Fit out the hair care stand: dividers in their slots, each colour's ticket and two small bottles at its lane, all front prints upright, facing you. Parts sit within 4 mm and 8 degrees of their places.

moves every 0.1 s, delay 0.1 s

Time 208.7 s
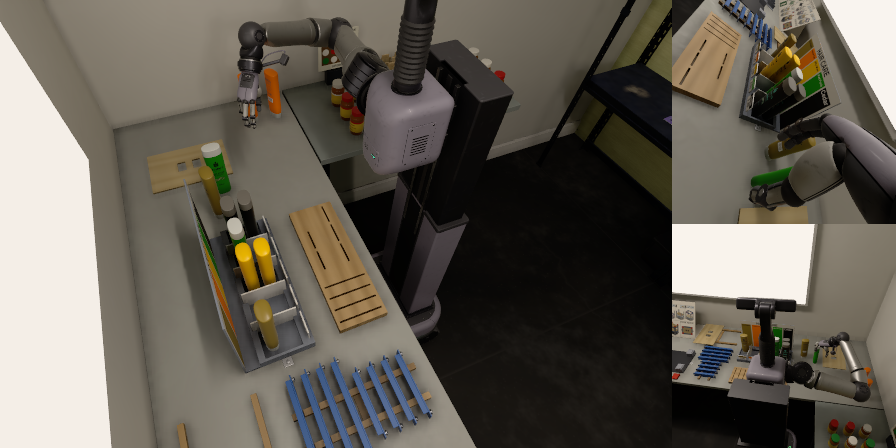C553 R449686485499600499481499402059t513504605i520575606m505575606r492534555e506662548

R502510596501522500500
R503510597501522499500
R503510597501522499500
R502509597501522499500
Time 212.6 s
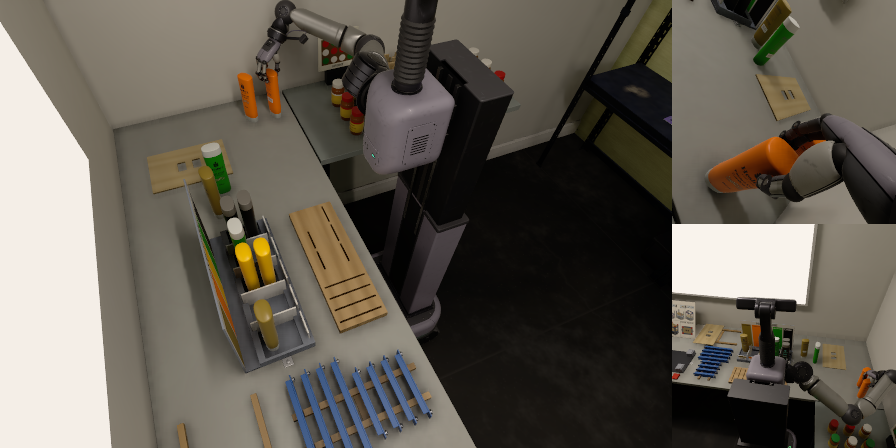C553 R449704557500600500430500428032t513516605i520560606m505560606r492534556e531675548

Rt501512497i499494498m500495498r500500498
Rt502523494i498490497m500491497
Rt503530491i498486496m500487495r500500497
R500496498t502528491
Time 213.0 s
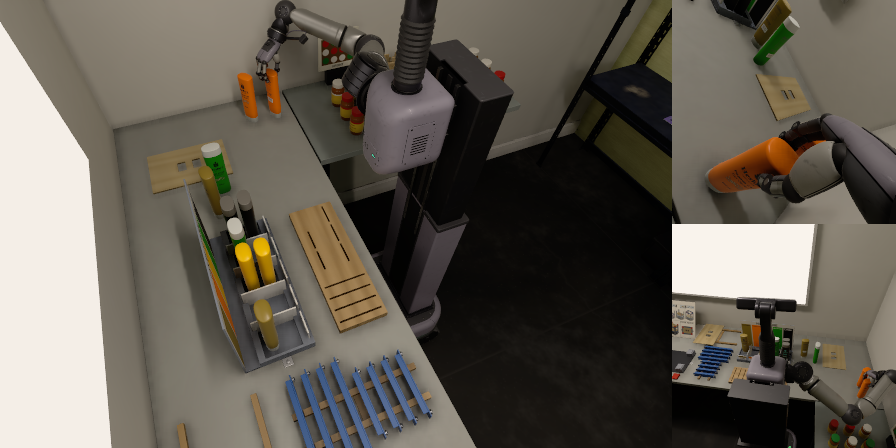C553 R449704557500600500430500428029t513518604i520559605m505559605r492534554e531675548

R500491498t502528491i498484496m499486495r500500498
R500482498r500500498e495497502
R500470499r500500498e492494503
R500458496e491493503
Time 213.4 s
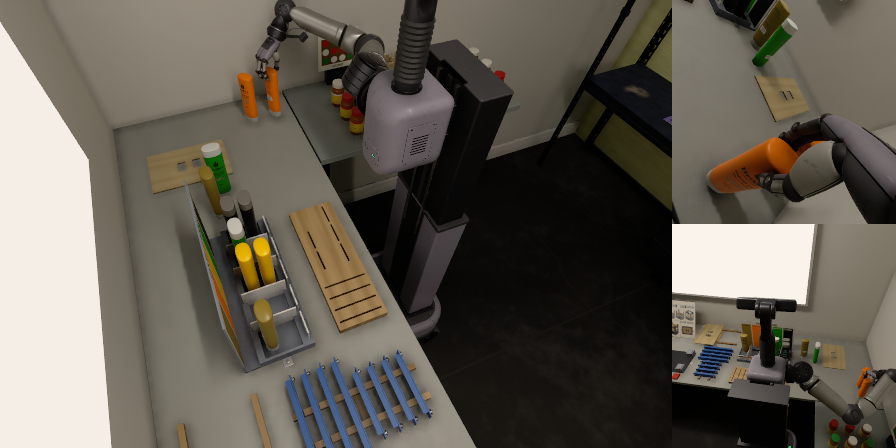C553 R449702557500600500430500428028t513518604i520558606m505558605r492534552e530674548

R500448492m500487495r500500498
R500442484
R501441473500501499500
R502444460500502499500r500501498
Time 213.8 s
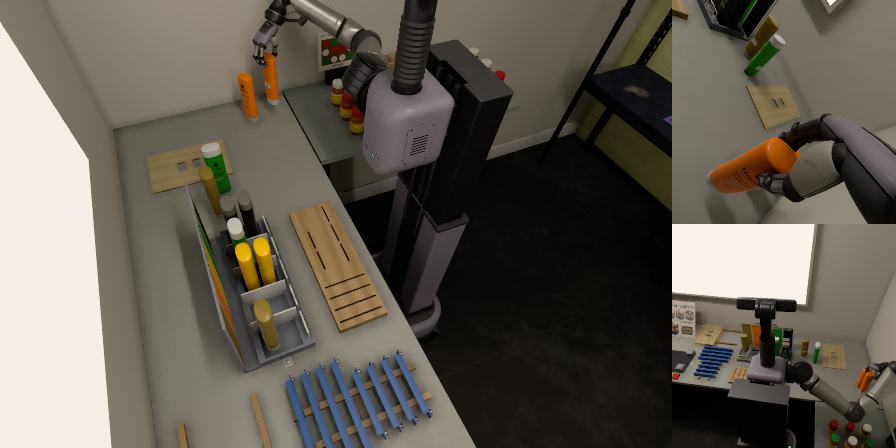C553 R449685554500600500430500429028t513518604i520558606m505558605r492534549e527670549

R503452447500503500500
R504462434500504500500
R504471423500505500500
R505478414500505500500t503528490r500501499
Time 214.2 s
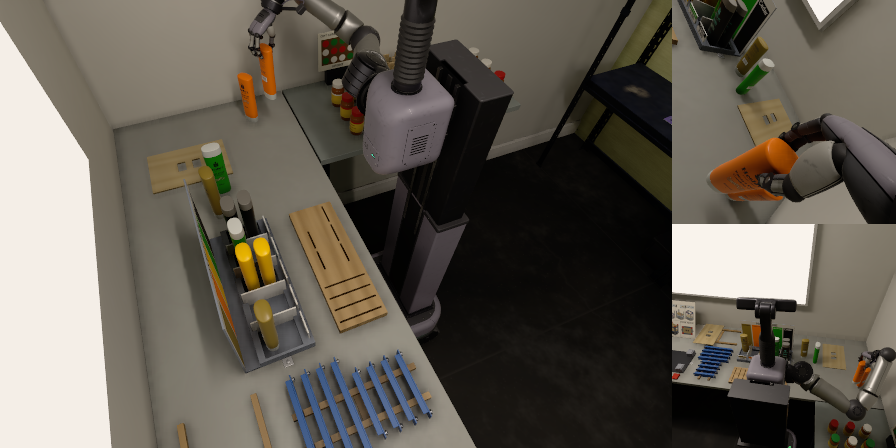C553 R450673539500600500428500431028t513518604i520558606m505558605r492535548e527669550

R505482409500505500500e488496501
R505484407499505500500
R505485407499505500500
R505485407499505500500
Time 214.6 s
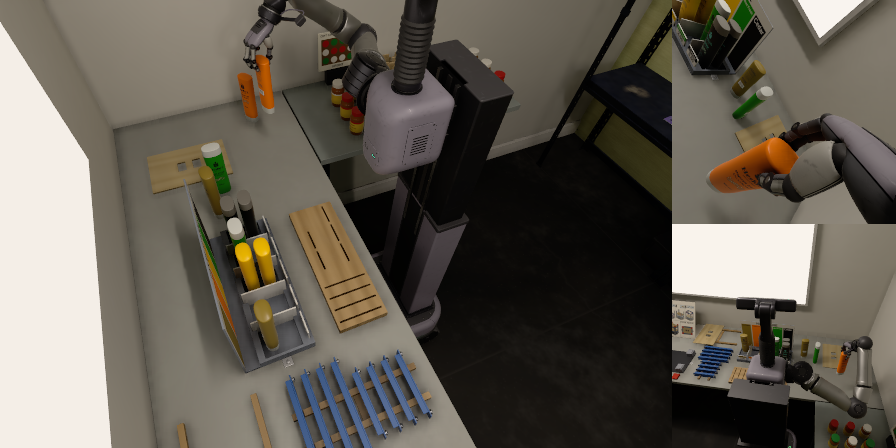C553 R452667512500600501424500435028t513518604i520558606m505559605r492536547e524667550

R506485407499505500500
R506485406499505500500
R506485406499505500500
R506485406499505500500
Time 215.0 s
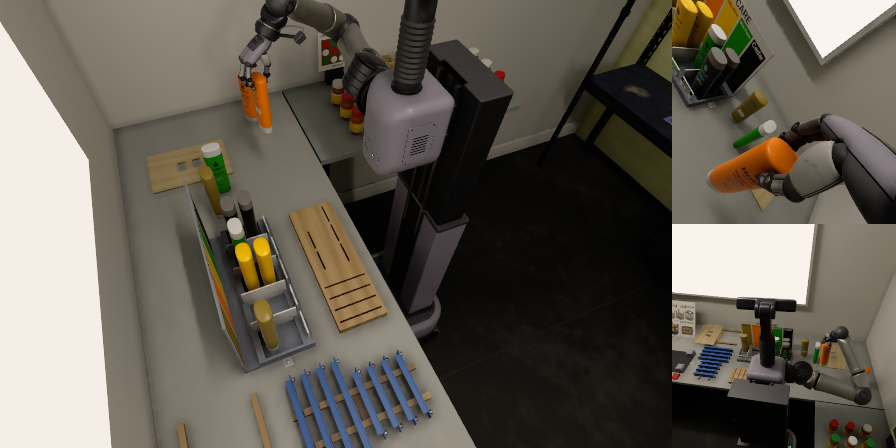C553 R454662484500600501421501439028t513518604i520558606m505559605r492536547e511660550

R506485407499506500500
R506485407499506501500
R506484407499506501500
R506484406499505501500e432452425
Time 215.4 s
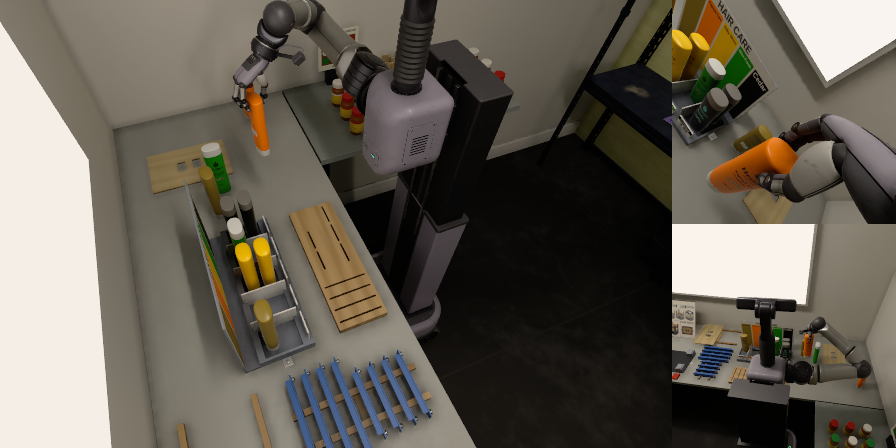C553 R455658456500600500417500444028t513518604i520558606m505559605r492536547e486646540

R506484406500505500500e441455415
R507485406500505500500e453459410
R507485406500505500500e466461406
R508485406499505501500e478465406
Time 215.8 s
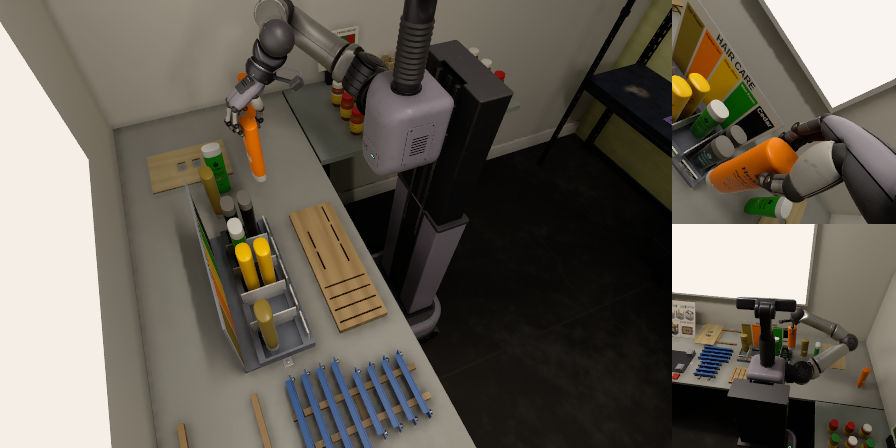C553 R456653428500600501414501449028t513518604i520558606m505559605r492536547e467631516

R508485407499505501500e489470405
R508485407499505501500e499475406
R507485407500506501500e509479406
R507487409500505501500e517484409
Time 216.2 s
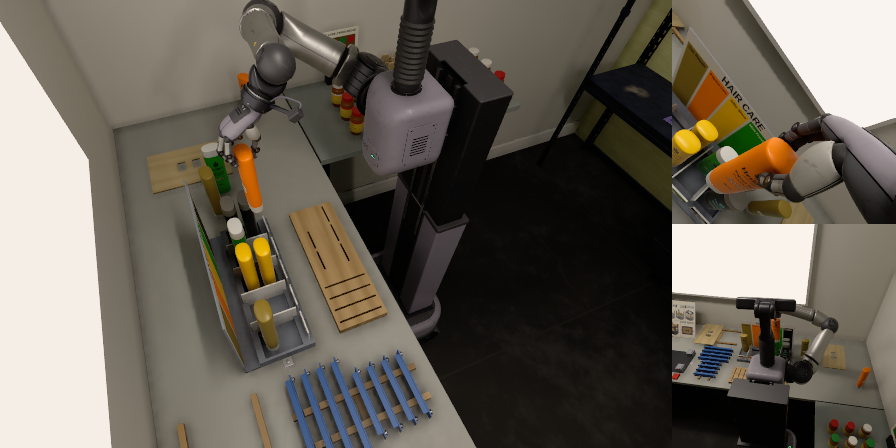C553 R458649400500600500412500453028t513518604i520558606m505559605r492536547e462621487

R507491413500505501500e523491414
R506500421499504501500e525499423
R505512432499504501500e523506435
R504527445e517514449
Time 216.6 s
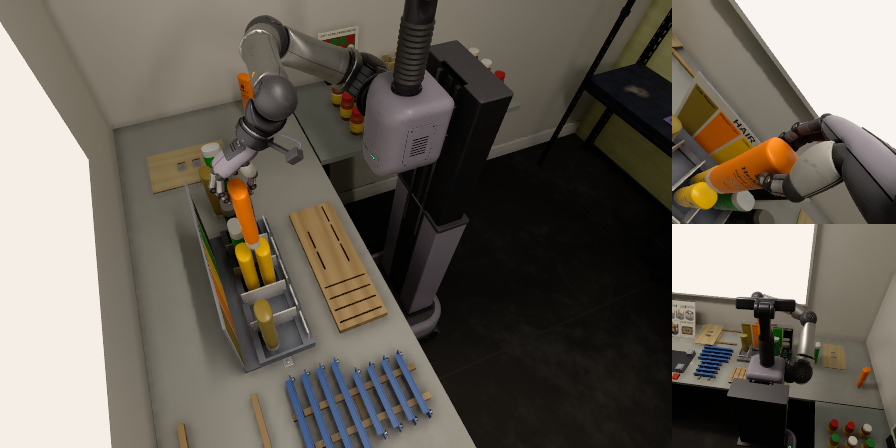C553 R460647373500600501409500458028t513518604i520558606m505559605r492536547e468618460

R502542459499502501500e509520462
R502558472e500525475
R501572484500501500500e493530485
R501579493e489532492
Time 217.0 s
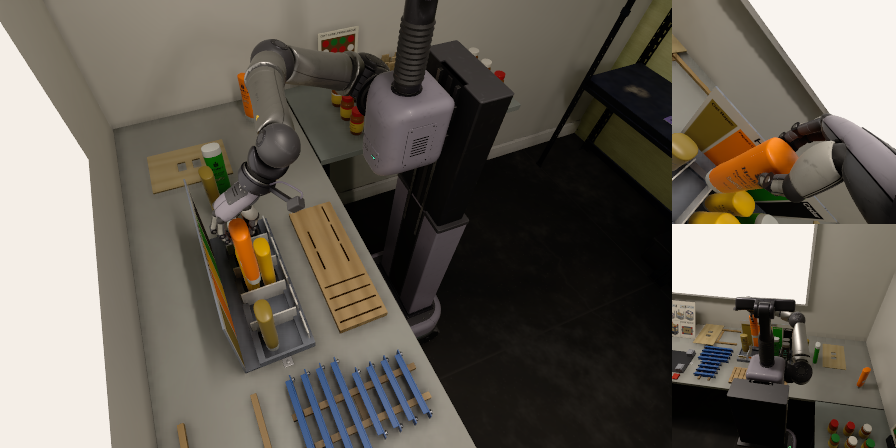C553 R461660360499600500408499461028t513518604i520558606m505559605r492536547e472623446

R501579498e488534495
R501572500
R502562501
R502548501
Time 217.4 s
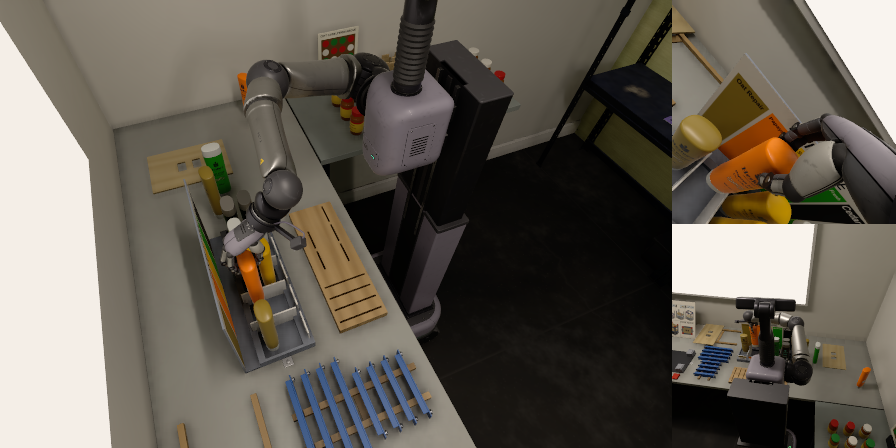C553 R461684359499600500408500461028t513518604i520558606m505559605r492536547e469633443

R502535501
R501522501
R501511500
hold
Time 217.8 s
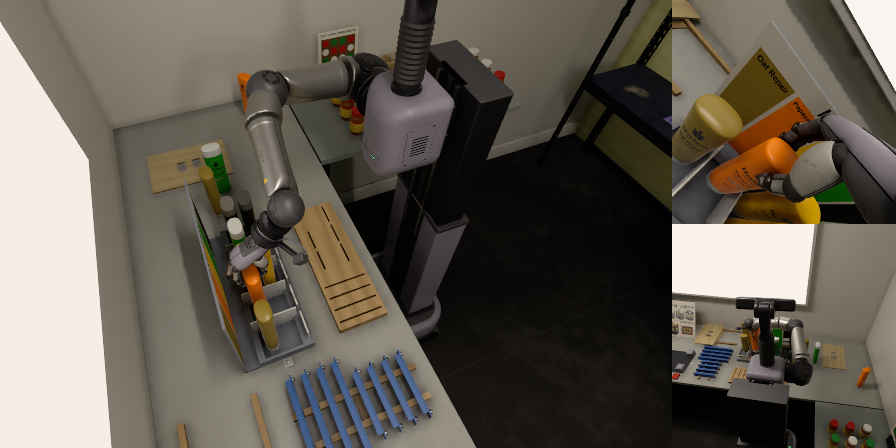C553 R461696359500600500408500461028t513518604i520558606m505559605r492536547e468638442

hold
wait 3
R501498501
R502498502
hold
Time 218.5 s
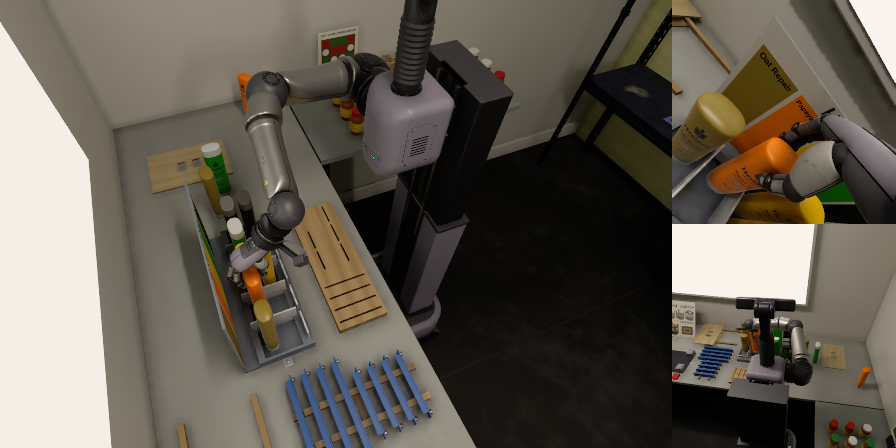C553 R461696359500600500408500461028t513518604i520558606m505559605r492536547e468638442

hold
hold
hold
R501502501499500500500
R501505501
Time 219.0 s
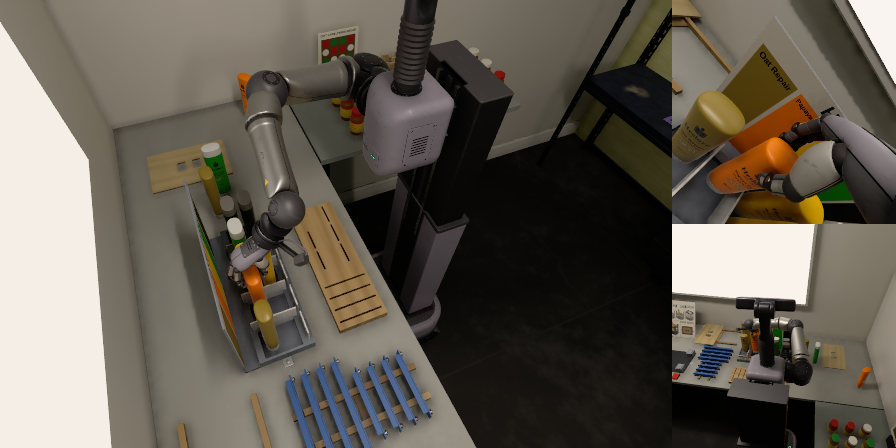C553 R461696359500600500408500461028t513518604i520558606m505559605r492536547e467638442

R501508501
R501510500499500500500e498507501
R501510500498500501500t502528491i498485495m500488496e497509501
R500509500
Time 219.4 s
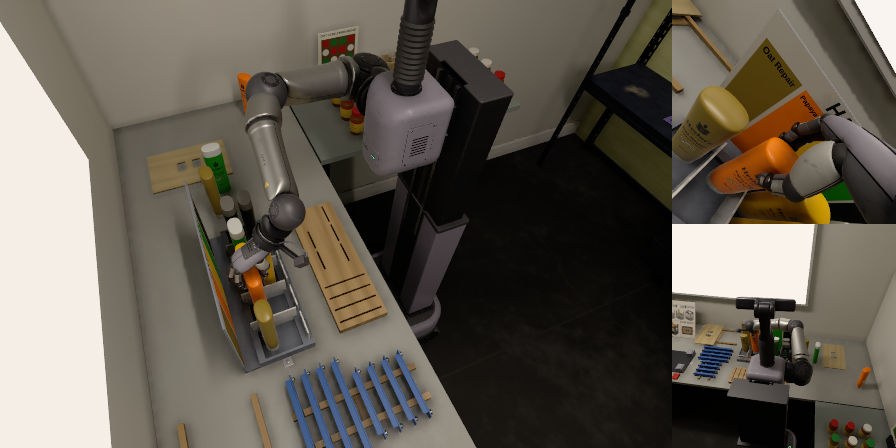C553 R461699360500600499408499461028t513518604i520558606m505559605r492536547e467639442

R500508501
R500507501
R501505500
hold
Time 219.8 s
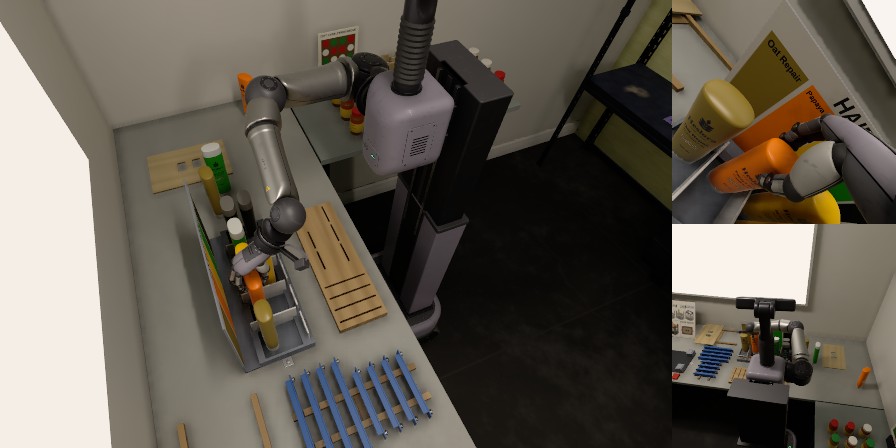C553 R461702360499600498408498461028t512518604i519558606m505559605r492536547e466642442

hold
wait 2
Rt501515497i500492498m500493498
Rt500499500i500499500m500499500
Rt500499500i500502500m500502500
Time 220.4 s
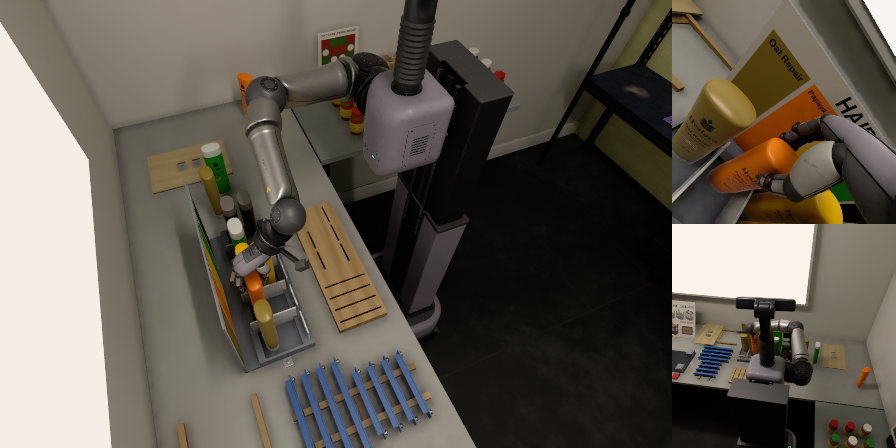C553 R461702359499600498408498461028t512518604i520558606m505559605r492536547e466642442

Rt500498500i499503500m500503500
Rt500498500i499504500m500504500
Rt500494500i500508500m500508500r500499502
Rt501487500i500514500m500514500r500499504
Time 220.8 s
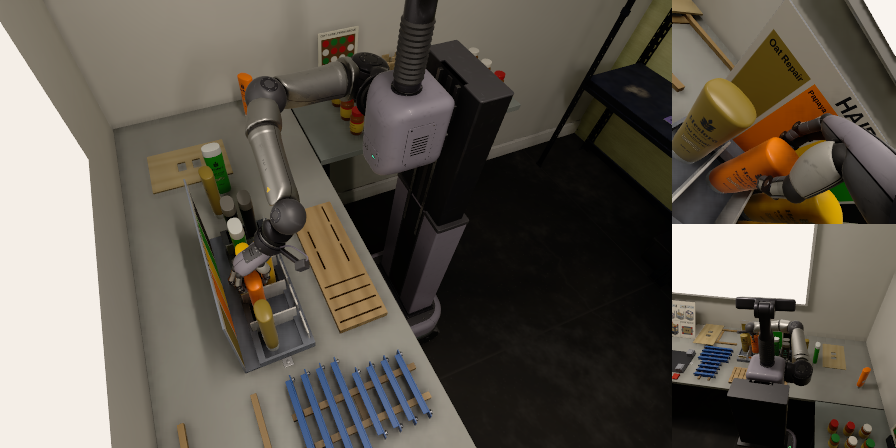C553 R461702359499600498408498461036t512514605i519562606m505563606r492536547e466642442

Rt501490500m500511500r500498506
Rr500499505
Rr500499504
Ri501500500
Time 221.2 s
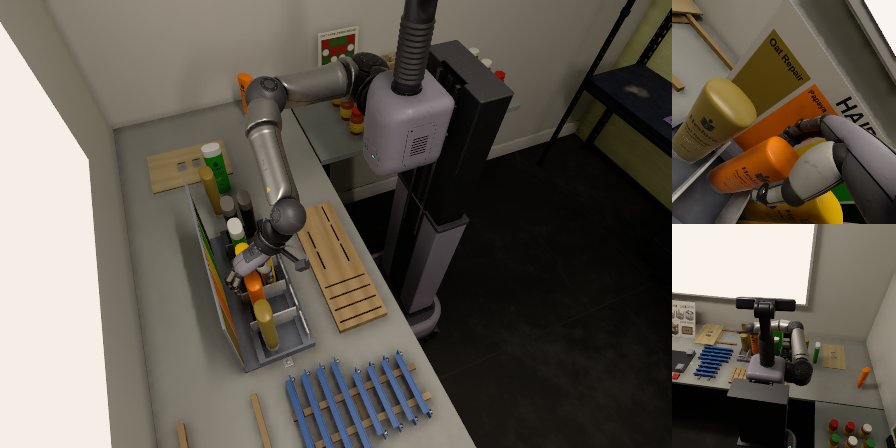C553 R461702360499600498408498461058t513504605i519575606m505575606r492534553e466642442

Rr500500502
R501495500t500501500
R501487500
R500477503
R497466509
